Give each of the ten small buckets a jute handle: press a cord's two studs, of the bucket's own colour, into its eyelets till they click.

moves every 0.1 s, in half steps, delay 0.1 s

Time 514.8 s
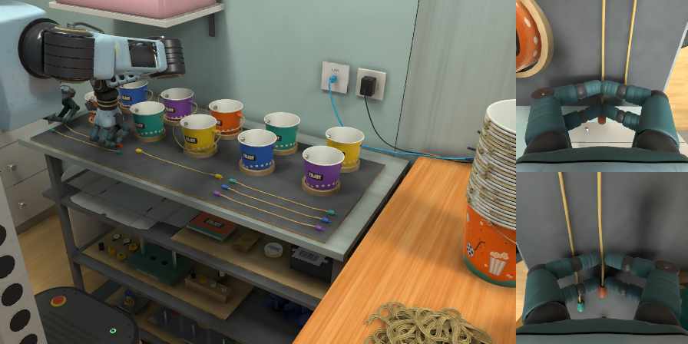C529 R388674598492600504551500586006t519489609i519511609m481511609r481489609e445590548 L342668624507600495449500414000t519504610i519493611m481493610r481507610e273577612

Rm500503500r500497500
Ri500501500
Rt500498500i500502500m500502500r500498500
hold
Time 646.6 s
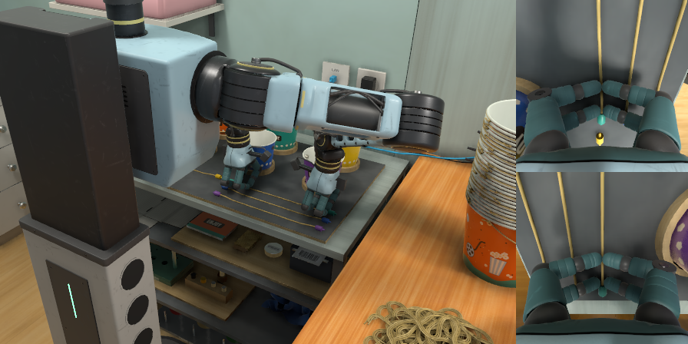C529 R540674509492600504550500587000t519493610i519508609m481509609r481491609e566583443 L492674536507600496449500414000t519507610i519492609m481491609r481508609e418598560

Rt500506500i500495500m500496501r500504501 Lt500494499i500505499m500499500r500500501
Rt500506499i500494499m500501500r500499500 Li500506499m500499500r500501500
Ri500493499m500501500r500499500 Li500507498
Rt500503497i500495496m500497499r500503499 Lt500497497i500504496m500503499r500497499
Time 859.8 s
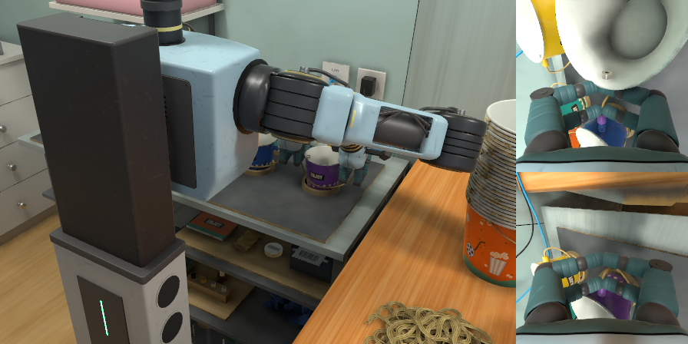C529 R566656529528585545463553424000t519495609i519506609m481507609r481494608e582589437 L530654549526583549462556426000t519503609i519492612m481493610r481507610e450579548

Rt500489501i500511500m500511501r500488501 L482476512490486485500
Rm500509501 L480470513484478479500i500508495m500504497r500496497
R499498498500502500500m500504501r500496501 L483470511482470475500i500508494
R497500499501502502500m500501500r500499500 L489474508481458472500r500495496
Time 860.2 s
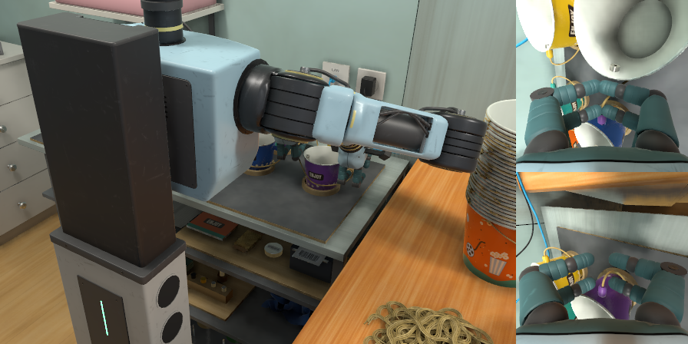C529 R566656529528585545463553424016t519483609i519516609m481517609r481483609e582589437 L528650551529583547472554421000t519503610i519492612m481493610r481507610e445578551

R494500501501502506500 L492478506479446468500
R490500503503504510500 L491482505476432463500
R487500505505504513500 L489484501471422459500
R483502507506504515500 L486484499468414453500m500505497
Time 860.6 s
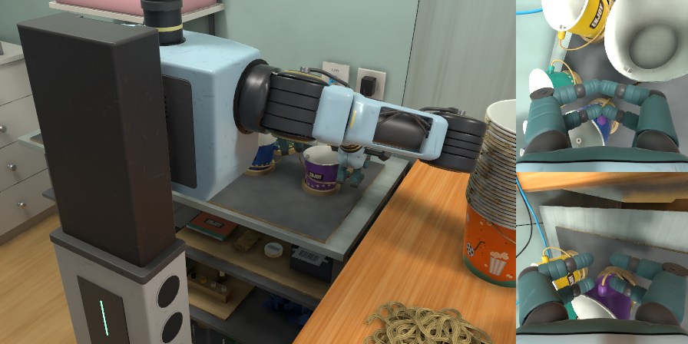C529 R565656529525585546459552425018t519483609i519517609m481517609r481483609e582589437 L526647552530584545513544411000t519503610i519492612m481493610r481507610e440581553

R482502505507504517500 L483486498467408450500
R482502505506504515500 L483488498466404448500
R484502504506504515500t500505500i500495500m500495500r500505500 L480490497465402446500
L480494497466402448500
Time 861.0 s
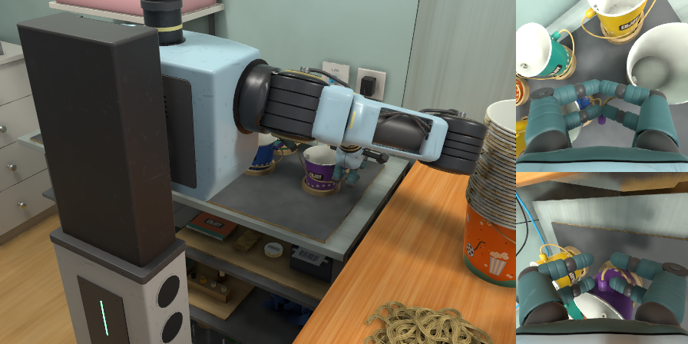C529 R563657530519586548454551427017t519483609i519517609m481517609r481483609e582590437 L524645552530584545559521422000t519503610i519492612m481493609r481507610e437585553

R492500502502502508500t500505500i500495500m500495500r500505500 L478498498466404448500
Rt500505500i500495500m500495500r500505500 L481502494467404450500
Rt500505500i500495500m500499500r500500501 L483504493468404449500
Rt500505500i500495500m500501500r500499500 L483508489469402451500
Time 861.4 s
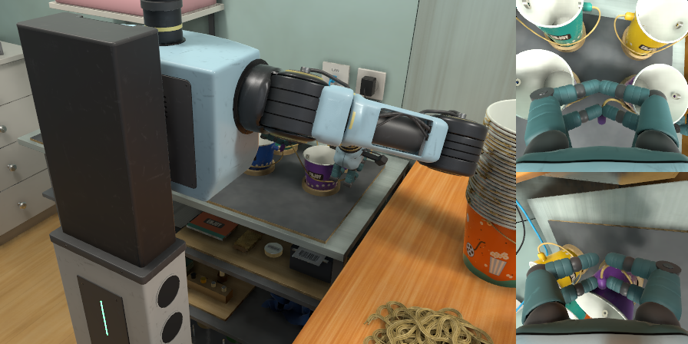C529 R562657531516586548451550429004t519490609i519511609m481512610r481488610e582590436 L521645551530584545592488462000t519503610i519492612m481493609r481507610e433592552

Rt500505499i500495500m500501499 L484512488469400451500
Rt500501499i500500499m500498499r500502499 L487516484470402452500
Rt500501498i500498498m500495497r500505497 L488516482473406453500e506536481
Ri500499498m500496498r500504498 L490518481477414458500e510514490
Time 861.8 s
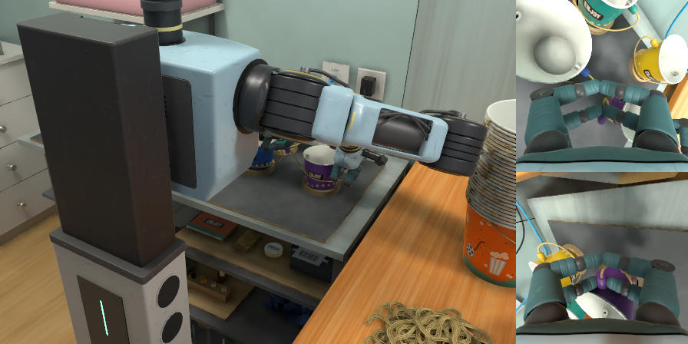C529 R562657531516586548451549428000t519494609i519508609m481513609r481487609e582590436 L519647549528584546590461517000t519503610i519492612m481493609r481507609e432601549

Ri500498499m500496498r500504498 L493516483480422463500e515492499
Ri500499500m500497499r500503499 L495518487484434470500e519486501
L496520493488446477500e519492497
Ri500499499r500503498 L498524501492456484500e520494496
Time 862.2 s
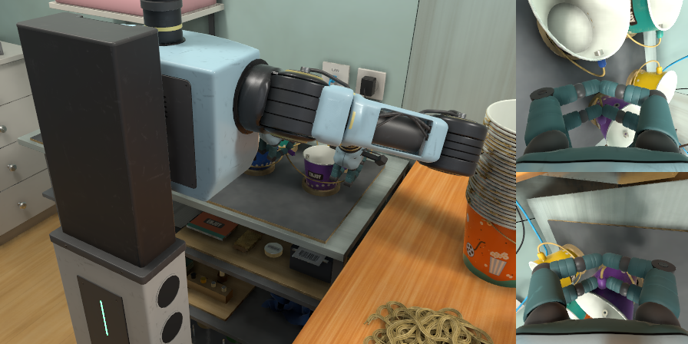C529 R562657531516586548451550428000t519494608i519507608m481512609r481488609e582590436 L518649547525584549566449555000t519503610i519492612m481493609r481507609e433602548

Rm500497498 L502526508494464489500e522494495
L508524514496474493500e522494495
L510518519498482496500
L515512524
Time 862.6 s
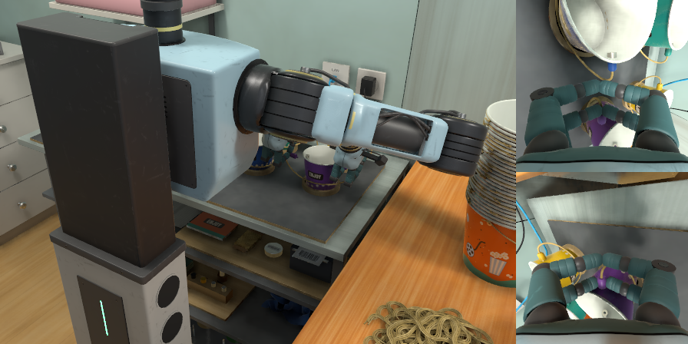C529 R562657531516586548451549428000t519494608i519507608m481512609r481488609e582590436 L519654549520584551550447569000t519503610i519492612m481493609r481507609e437601547

L516508526
L516504526
L513502520
L508500514
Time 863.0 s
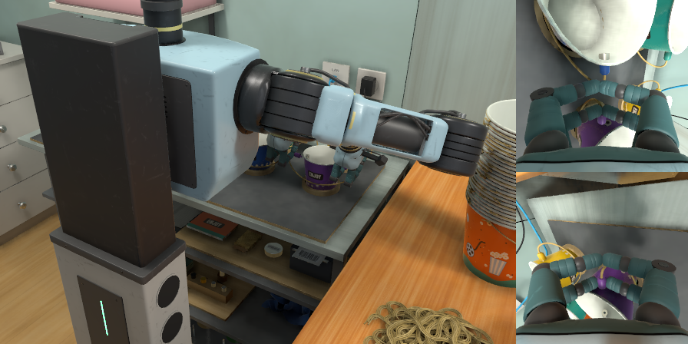C529 R562657531516586548451549428000t519494608i519507608m481512609r481488609e582590436 L522655552519584551549447570000t519503610i519492612m481493609r481507609e439600547

hold
hold
hold
hold
hold
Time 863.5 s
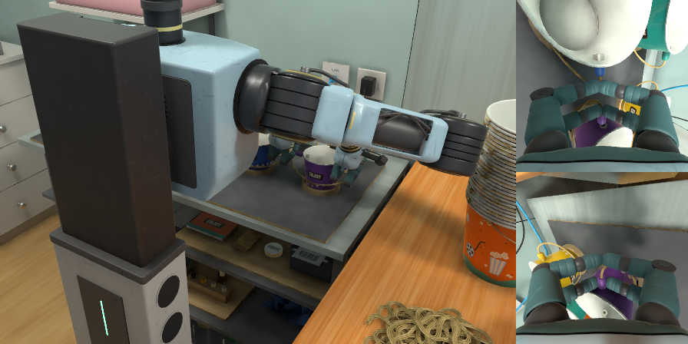C529 R562657531516586548451549428000t519494608i519507608m481512609r481488609e582590436 L523655554519584551549447569000t519503610i519492612m481493609r481507609e439600547

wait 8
Lm500504497r500496497
L500498500t500497498i500507496m500503498r500497498
L502498504
hold
L502500504
Li500507495
L498500501t500496497m500504497r500496497
